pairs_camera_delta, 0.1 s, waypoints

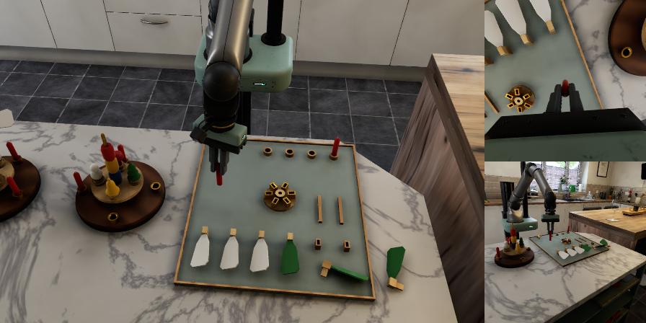R -55 14 996, -6 78 62, -92 -29 28, 12. Base. Camera 1699, 0 -70 -72

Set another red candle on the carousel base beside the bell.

position x=-90 y=+28 z=-28 rotation rx=-0.2 ry=-2.3 rz=-2.6 grip=-12 | base forward=+0 left=+0 turn_left=+0.0
